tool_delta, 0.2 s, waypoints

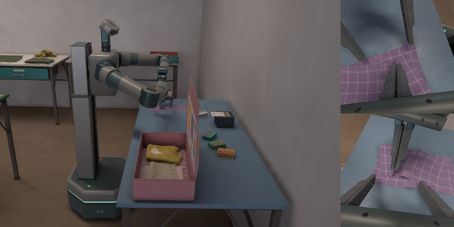R -41 708 2083, -4 77 64, 100 0 6, 111. L -55 724 2145, -4 94 -34, -99 0 12, 2. Base. Camera 752, 1 34 94, 100 -3 0

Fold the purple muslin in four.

R493493521500505500500 L500500500501500500501 B500501500
